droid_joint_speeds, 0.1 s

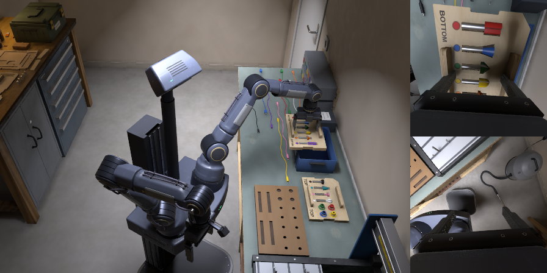R joints -27 -11 -21 97 -24 96 5, 312 -317 358, 0 0 -100, 0 -100 0, 110. L joints 45 23 -7 69 -11 71 68, 352 631 190, 1 3 -100, 89 45 3, 105. Torso joints 537. Base. Camera 686 -892 1426, -39 64 -66, 85 52 0

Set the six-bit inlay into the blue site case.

[0.00, 0.00, 0.00, 0.01, 0.00, -0.01, 0.00, 0.00, -0.02, 0.47, 0.06, -0.68, -0.01, 0.22, 0.04, 0.01, 0.003, 0.000, 0.000, 0.00]
